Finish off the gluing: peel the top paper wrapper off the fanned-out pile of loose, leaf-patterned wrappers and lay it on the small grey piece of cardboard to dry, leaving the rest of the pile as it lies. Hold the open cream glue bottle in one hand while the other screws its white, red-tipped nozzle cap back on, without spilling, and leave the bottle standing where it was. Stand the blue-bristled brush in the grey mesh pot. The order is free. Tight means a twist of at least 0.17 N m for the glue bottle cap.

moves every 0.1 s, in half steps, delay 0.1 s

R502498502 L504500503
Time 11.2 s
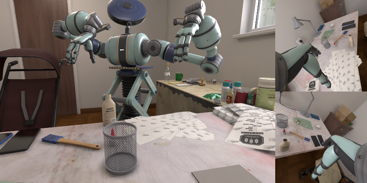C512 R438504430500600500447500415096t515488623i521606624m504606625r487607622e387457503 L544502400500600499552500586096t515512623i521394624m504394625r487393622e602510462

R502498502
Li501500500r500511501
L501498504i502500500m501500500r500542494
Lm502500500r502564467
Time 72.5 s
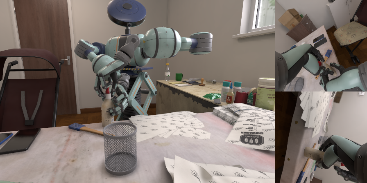C512 R471554396437542434572500431031t515522624i524568625m506568625r490540565e426487483 L471536397501600498590500544016t516468624i524439625m506435626r490457556e573486432

Rt500504500i500499500m501500500
Rt501510498i499495498m500495498r500500499
Rt502522494i498489497m500490496r500500497
Rt503530489i498484495m499485494
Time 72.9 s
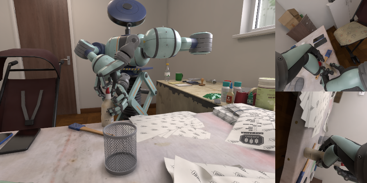C512 R471554396437542434572500431027t515524624i524567625m506567625r490540565e426487483 L471536397501600498590500544016t516468624i524439625m506435626r490457556e573486432

Rr500500497
Rt503530490i498483495m499484494r500500497
hold
Rr500501497
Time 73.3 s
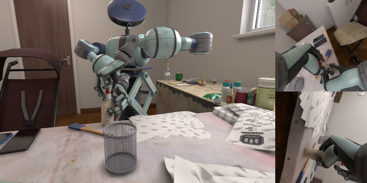C512 R471554396437542434572500431025t515526624i524566625m506566625r490540561e426487483 L471536397501600498590500544016t515468624i524439624m506435626r490457556e573486432

hold
L501498504500504498500
Rt504530489r500501498 L502498502500528498500
L504500503500554500500
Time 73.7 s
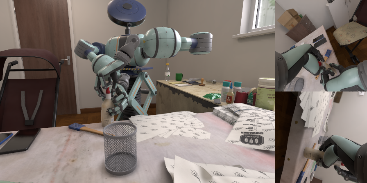C512 R471554396437542434572500431025t515525624i524566625m506565625r490541558e426487483 L471536397502600498593499536016t516468624i524439625m506435625r490457556e573486432

L504500501500568500500t501471488
Rt503530489r500501498 L504500503500570500500
R500500500 L502500502500572500500t496472488e448514477
L502500502500568500500
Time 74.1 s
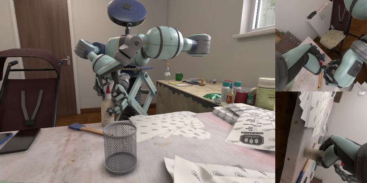C512 R471553396437542435572500430025t517526624i524566626m506566626r490543556e426487483 L471536396500600498599500486015t523467624i524438625m505438625r490457556e569488430

L502498502500552500500t490473488i497515495m501515493
R500498502500500500500 L502498502500496500500
Rt500528490i497482494 Lt486473488
hold
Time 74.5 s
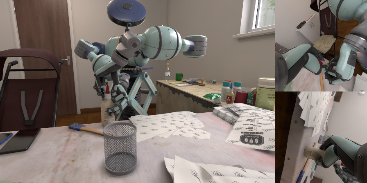C512 R470553396436542435571500430024t518527624i524567626m506565626r490543555e426487483 L471536396499600498597500476015t524467623i524437625m505438625r490457556e567489429

R502498502 Lt486474488
hold
Lt488477491i498513496m500513494
Lt494490497i499505499m500506498
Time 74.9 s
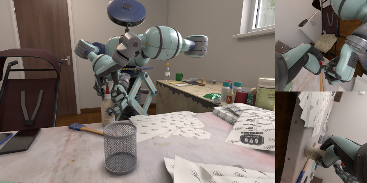C512 R470554396436542436571500430025t517527624i523567626m506566626r490543555e426487483 L471536396500600498597500477015t522467623i524438625m505437625r490457556e567489429

Rt498528490m499484492 Lt501500500i500499500m499500500
Lt501500500i500499500m500499500
L502500502500500500500t500501500i500499500
Li500499500m501498500
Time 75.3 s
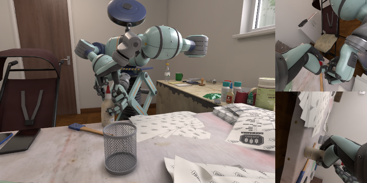C512 R470554396436542435571500430025t516526624i523567626m506565626r490543555e426487483 L471536396500600498597500477018t525469624i524436625m505437625r490457556e567489429

Lt498502500i500497500m501497500
Lt496506500i500494500m501493500r500501502
Lt493512500i500491500m501490500r500501505
Lt491512500m500492500r500503506
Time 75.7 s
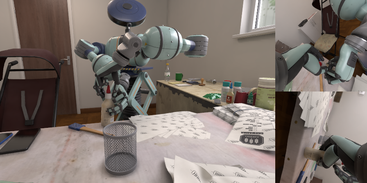C512 R470553396437542435572500430025t514526624i523566626m505565625r490543555e426487483 L471536396500600498597500477027t522473624i524432625m506431625r490458557e567489429

Lt494507501m500496500r500502506
Lt496503501r500501505
Rt502525492i499486496m500487495 Lt499499500r500500504
Rt501511497i500494498m500495498
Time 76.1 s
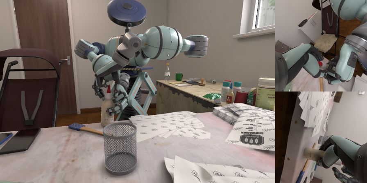C512 R471553396437542435572500430025t514526624i523566626m506565625r490543555e426487483 L471536396500600498597500477041t515482625i524426625m506425625r490460564e567489429

Rt500499500i499500500m499500500
Ri499501500m500501500
Ri499501500
Rt500501500i500501500m500501500
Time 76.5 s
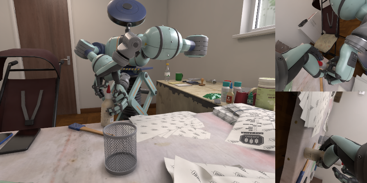C512 R470553396437542435572500430029t514523624i523567626m506567626r490543555e426487483 L471536396500600498597500477040t515481624i524426625m506425625r490460566e567489429

Rt500499500i500502500m500502500
Rt500495500i500507500m500506500r500499502
Rt500491500i500509500m500509500r500499505
Rt501491500i501510500m501511500r500499505
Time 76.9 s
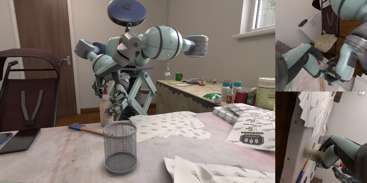C512 R470553396437542435572500430039t514519624i523574626m505572626r490542557e426487483 L471536396500600498597500477040t515481624i524426625m506425625r490460566e567489429

Rt501492500i501509500m501510500r500499505
Rr500499505
Rr500499505
Rr500500502
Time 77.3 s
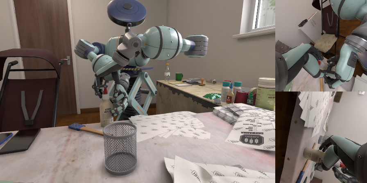C512 R470553396437542435572500430056t515512624i524582626m506582626r490541564e426487483 L471536396500600498597500477040t515481624i524426625m506425625r490460566e567489429

Rr500500502 L501496504
Rr500500502 L501478504
L500456502
L498434500498496500500
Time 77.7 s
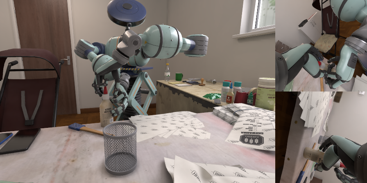C512 R471553396437542435572500430056t515511624i524582626m506582626r490540566e426487483 L471531396500600498597500477040t515481624i524426625m506425625r490460566e567488429

L496420499496490499500e475468491
Rr500500499 L491434496495480497500
L487460493493468496500
R511492515500502498500 L485484493491464496500
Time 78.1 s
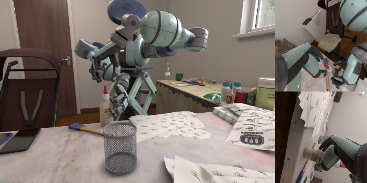C512 R470553396437542435572500430056t515511624i524582626m506582626r490541566e426487483 L469519395502600494600497491040t515481624i524426625m506425625r490460566e566481429

R527484528501506494500e496520501 L485494493491462496500
R536474542500510490500e494530501 L483496494491462494500
R532468552501514486500e485536503 L485498493491462494500
R513458556502518482500e470530506 L483498492491464496500
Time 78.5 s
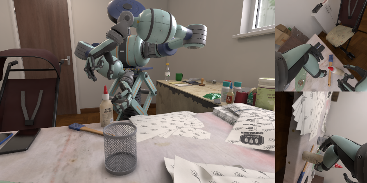C512 R477549404436547439567495426056t515511624i524582626m506582626r490540566e425490483 L466518392509599489598494520040t515481624i524426625m506425625r490460566e564478428

R486452558503522478500e451528510 L485498493491464496500
R466448556503526476500e442532514 L485498493491462496500
R458448555503526474500e441528516 L483498494489462496500
R458448555503526474500e446510515 L483500494489464494500
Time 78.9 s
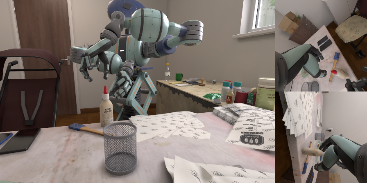C512 R471539416436560452551486415056t515511624i524582626m506582626r490540566e414495485 L463518390515598485588493547040t515481624i524426625m506425625r490460566e559475427

R458448555503526474500e450492514 L485498493491464494500
R458448555503528476500e452486515 L486498491491462496500
R458446555503528476500e454476515 L486498491491462496500
R458448555503526474500e452456517 L485500493491462494500
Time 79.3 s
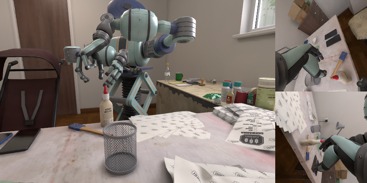C512 R462528428441573465530480407056t515511624i524582626m506582626r490540566e405492488 L459518388523596484572494570040t515481624i524426625m506425625r490460566e549472425

R456448554503526474500e451442520 L483498492489464494500e453504492
R461452549505524476500e455440521 L483498492489464496500e428494493
R469456543504520480500e463438523 L483496492491464496500
R477472532503516486500e469456520 L487500493493468494500
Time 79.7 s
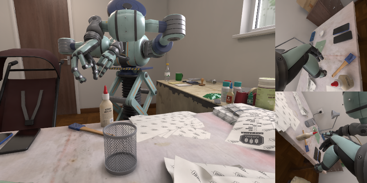C512 R453519439450583477511479403056t515511624i524582626m506582626r490540566e396479492 L456518385531594485550497587040t515481624i524426625m506425625r490460566e538470424

R486480520502510492500e478468516 L489498494493476496500
R496490511501504496500 L495498497495484497500
L498500500498490500500
L500498500
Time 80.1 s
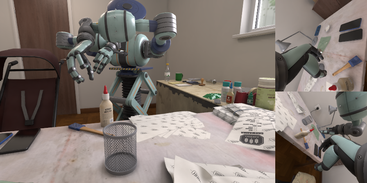C512 R451516442453586479506479402056t515511624i524582626m506582626r490540566e394474494 L454518384535593487537500593040t515481624i524426625m506425625r490460566e531469424

hold
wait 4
L503498505
hold
hold
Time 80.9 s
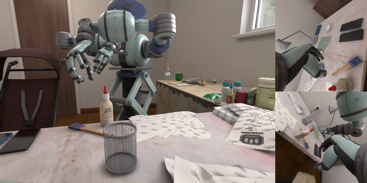C512 R451516442452585479506479402056t515511624i524582626m506582626r490540566e394474494 L454518384535593487537500593040t515481624i524426625m506425625r490460566e531469424

hold
Lt500502501i499496501m500503499
Lt500510502i497487502m499516490
Lt500521501i495477500m499525474
Lt500527499i494474498m500527459
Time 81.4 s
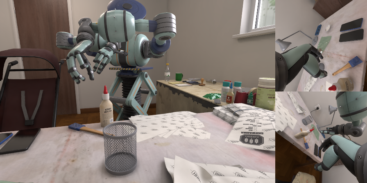C512 R451516442452585479506479402056t515511624i524582626m506582626r490540566e394474494 L454518384535593487537500593045t515487626i522417627m505436620r490460566e531469424

Lt501522497i494481496m501515462
Lm501506479
Li498497499m501502492
Lm500500495
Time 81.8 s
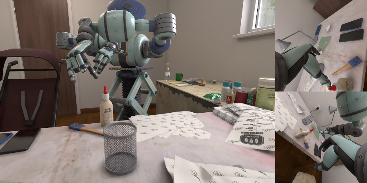C512 R451516442452585479506479402056t515511624i524582626m506582626r490540566e394474494 L454518384535593487537500593071t515512623i515394623m506457578r490460566e531469424

hold
hold
hold
hold
R491496514e483486513 L500510502498500498500t500491502i500508502
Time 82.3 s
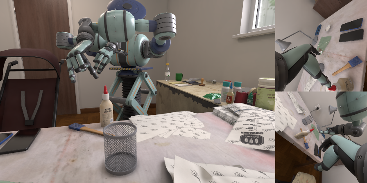C512 R451516442452585479506479402056t515511624i524582626m506582626r490540566e394474494 L454518384535593487537500593072t516512623i515394624m506456574r490460566e531469424

R480492528e470466525 L498522502t500488502i500512502
R464486546e459450539 L496526501498502498500t500486501i500514501
R455482558e447456548 L496524501498502498500t500489497i500512495
R452482562e444466552 L497524504498502498500t499490491i499510489
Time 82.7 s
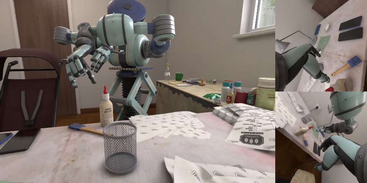C512 R446514448452585479506479402056t515511624i524582626m506582626r490540566e390466498 L453522384536592485538500593052t516499625i515408625m506456574r490460566e530471424

R457484559e452464553 L497526504t499490487i500510485
R468488544e464474544 L496526501498502498500t500490485i501509487
R482492529 L498526500t501491489i502509492
R491494514 L498524500i501504497
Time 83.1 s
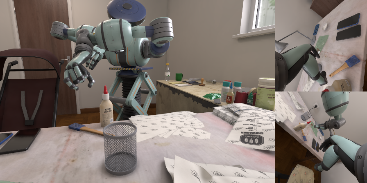C512 R437512459453585479506479402056t515511624i524582626m506582626r490540566e381457509 L452529383538591484539500592030t516484608i516423608m506456574r490460566e528474423

L496526501498502498500i500503499
L496526501t500496500i500503500
L500526502t500498500i500503499
R504500503 L502530502t500492499i501508498m500500498r500500498
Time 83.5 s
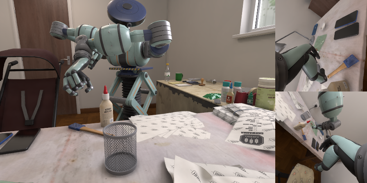C512 R436511460453585479506479402056t515511624i524582626m506582626r490540566e380456510 L451535383539591483540500592023t516480607i517428607m506456574r490460566e526477423

L501536504498500498500t500499500i500501500m500500501r500500501
L501540504t500499500i500502500m500500501r500500501e475524501
L503542505500500500500t501493498i501506498m500500498r500499499e482526500
L505542505t501501500i500498501m501500500r500500501e488530500
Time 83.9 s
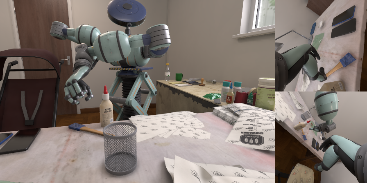C512 R436512460452585479506479402056t515511624i524582626m506582626r490540566e380457510 L451544383540590483540500592017t516476606i517432606m506457574r490460566e525481423

L505542505m500500501e484530501
L505544503m500500502r500500501e485532501
L505546505e484530501
L505536503e481524502
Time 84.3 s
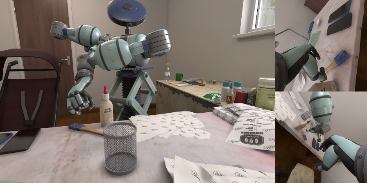C512 R436512460452585479506479402056t515511624i524582626m506582626r490540566e380457510 L452553383539590483540500592021t517478606i517428608m506457574r490460566e524485423

L505532505
L503520505
hold
L502498502
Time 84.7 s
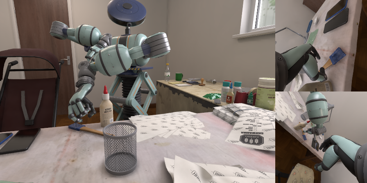C512 R436512460452585479506479402056t515511624i524582626m506582626r490540566e380456509 L452558384539590483539500592021t517478606i517428608m506457574r490459566e524488423

hold
L502500502
L502510500500502500500
L502522500500504500500
L504528501
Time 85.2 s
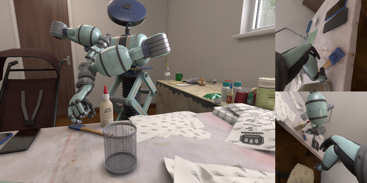C512 R436512460452585479506479402056t515511624i524582626m506582626r490540566e380456509 L452561383539590483541500591021t517478606i517428608m506457574r490459566e524489423

L504526503500502502500
L502524502
L502522502
hold
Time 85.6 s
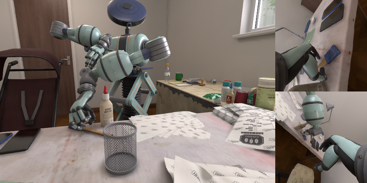C512 R436512460452585479506479402056t515511624i524582626m506582626r490540566e380456509 L453566383538591482542500591021t517478606i517428608m506457574r490459566e524493423

L502502502
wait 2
L501500504
L501504504
L502506502
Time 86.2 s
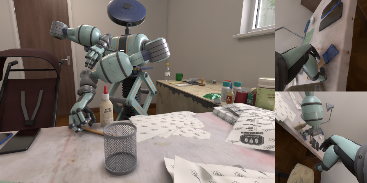C512 R436512460452585479506479402056t515511624i524582626m506582626r490540566e380456509 L453567383538591482542500591021t517478606i517428608m506457574r490459566e524493423

L502508502
L502506502
R502498502 L502496502
hold
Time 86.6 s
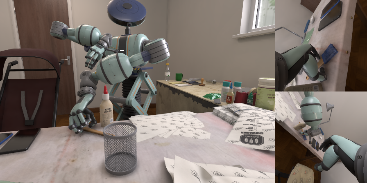C512 R436511460452585479506479402056t515511624i524582626m506582626r490540566e380456509 L453568383538591482542501591021t517478606i517428608m506457574r490459566e524494423

L502498502
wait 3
Lt500498500i500502500
R502500502 Lt500495500i500505500
hold
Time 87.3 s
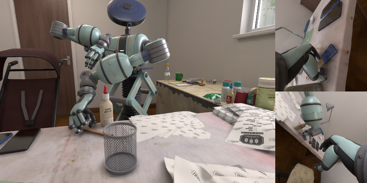C512 R436512460452585479506479402056t515511624i524582626m506582626r490540566e380456510 L453568383538591482542500591018t517476606i517430608m506457574r490459566e524494423

Li500505500
Lt500498500i501505500
Li501505500
Lt500498500i500505500
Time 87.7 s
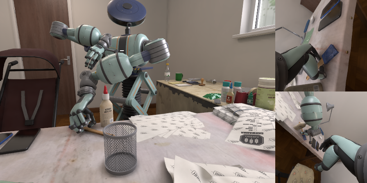C512 R436512460452585479506479402056t515511624i524582626m506582626r490540566e380456510 L452568383538591482542500591012t517472606i518436608m506457574r490459566e524494423

Lt500497500i500503500
Lt500500499i500501499
Lt501498499i501503498m500500498r500500498
L504500503t501495498i501506497m500500497r500500497
L504500503m500500497
Lt500494498i501507498m500500497r500500497
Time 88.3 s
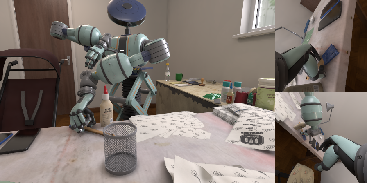C512 R436512460452585479506479402056t515511624i524582626m506582626r490540566e380456510 L453568383538591482542500591009t517471606i518437607m506457572r490459564e524494423

L502502502t500496499i501506498m500500497r500500497
Lt500498499i501504499m500500497
Lt500497499i501505498m500500497r500500497
Li501506498m500500497
Lt501496498m500500497r500499497
Li501507497m500500497
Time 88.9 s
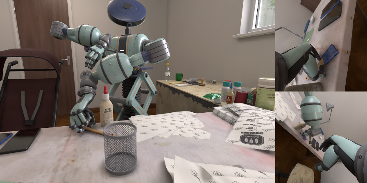C512 R436512460452585479506479402056t515511624i524582626m506582626r490540566e380456510 L453568383538591482542500591009t517470606i518437608m506456566r490459558e524494423

Lt500495498r500499498
Lm500499498r500499498
L502500500
L502492500
L502484500
L502476502t500496498m500499499r500499500
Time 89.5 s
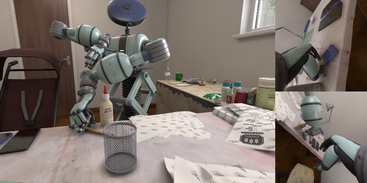C512 R436512460452585479506479402056t515511624i524582626m506582626r490540566e380456510 L453567383538591482542500591009t517470607i518437608m506456563r490458556e524493423

L500472502t500497498i501505498
L498458498t500499499i501504499m500500501r500500501
L497446495m500501503r500501502
L497448495r500501503
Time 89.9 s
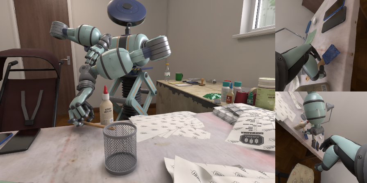C512 R436512460452585479506479402056t515511624i524582626m506582626r490540566e380456510 L452559382538591482542500591009t518471607i518438608m506455564r490457557e525489422

L498460498m500501502
L500476500
hold
hold
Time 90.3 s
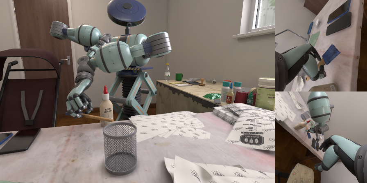C512 R436512460452585479506479402056t515511624i524582626m506582626r490540566e380456510 L452553382538591482542500591009t518471607i518438608m506456566r490458559e525487422

L501478494501498506500e492494500
L503454484501494513500e502484500
L507428475504490521500t500498498m500500501e516480499
L510416469505488527500e529484500
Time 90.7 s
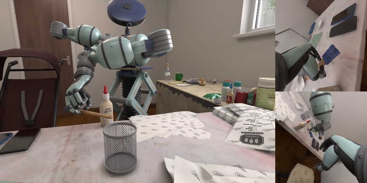C512 R436512460452585479506479402056t515511624i524582626m506582626r490540566e380456510 L452545378531594485538502593009t518471607i518438608m506456566r490458559e529483422

L514410462503488533500e529480500
L518420461503488533500i500503498
L525430458503486533500
L529440457503486533500t499497498i500504498
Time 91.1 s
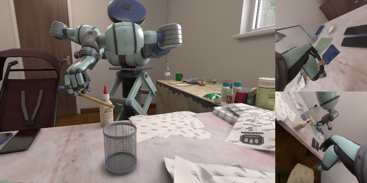C512 R436512460452585479506479402056t515511624i524582626m506582626r490540566e380457510 L455528370508599489528508596009t518471607i518438608m506456567r490458559e540479423

L534452456505486534500t499498499i500503499
L536460454505486534500i501503499
L538468455503486533500t500499498
L538470455503486535500
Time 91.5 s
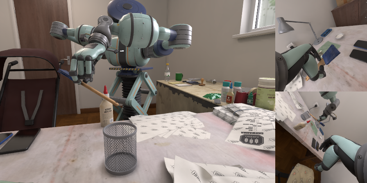C512 R436512460452585479506479402056t515511624i524582626m506582626r490540566e380457510 L461519360484598492515510598009t517470607i518437608m506456567r490458559e550480424

L540474457503486535500e524510505
L541476458503486533500
L540476457503488533500
L540478457503488533500
